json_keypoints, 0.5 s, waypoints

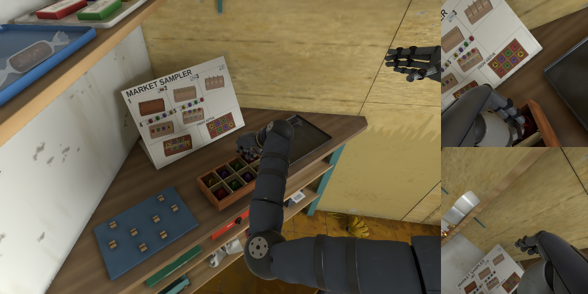R 440 3 418, 52 84 -19, 85 -53 0, 96, tips 15 -12 123, 21 106 124, 4 106 125, -13 107 122, -28 104 102. L 624 278 60, 2 6 -100, -98 -21 -4, 0, tips 15 -39 124, 24 -52 125, 6 -50 126, -10 -41 61, -21 -40 55. Camera 125 591 693, 65 -26 -71, -41 -91 -3
{"right": {"points": [378.3, -96.7, 440.9, 390.8, 34.0, 418.2, 489.4, -27.0, 417.6], "thumb": [15.0, -12.0, 123.1], "index": [21.1, 105.6, 124.2], "middle": [4.0, 106.3, 125.3], "ring": [-12.5, 106.7, 121.6], "little": [-28.1, 104.4, 102.2]}, "left": {"points": [621.1, 270.7, 180.1, 614.3, 275.9, 60.0, 633.8, 280.2, 60.7], "thumb": [15.4, -39.0, 124.1], "index": [23.8, -52.3, 125.5], "middle": [6.0, -50.3, 125.5], "ring": [-10.2, -40.9, 61.3], "little": [-21.5, -40.4, 55.4]}}

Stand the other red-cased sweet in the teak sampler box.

{"right": {"points": [378.1, -96.7, 441.0, 390.6, 34.0, 418.2, 489.3, -27.0, 417.7]}, "left": {"points": [614.9, 261.5, 206.8, 614.8, 273.8, 87.0, 634.2, 278.2, 89.1], "thumb": [15.3, -42.6, 123.1], "index": [23.1, -50.1, 124.7], "middle": [5.9, -49.0, 124.7], "ring": [-10.3, -40.9, 60.2], "little": [-21.2, -39.9, 55.6]}}
